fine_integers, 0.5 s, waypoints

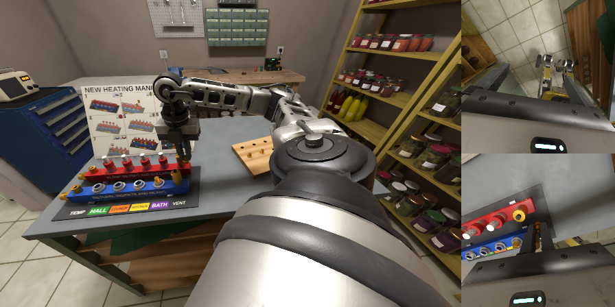R 389 -346 116, 0 0 -100, -88 -47 0, 12. L 306 264 318, 0 0 -100, 0 -100 0, 110. Base. Head -62 38. Camera 81 -76 428, 37 -69 -62, -88 -47 0
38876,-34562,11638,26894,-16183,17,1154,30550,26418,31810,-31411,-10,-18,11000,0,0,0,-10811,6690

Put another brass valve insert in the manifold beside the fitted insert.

45932,-25083,11621,26920,-16185,43,767,30543,26433,31819,-31415,-3,-8,11000,-3,4,2,-10806,6692
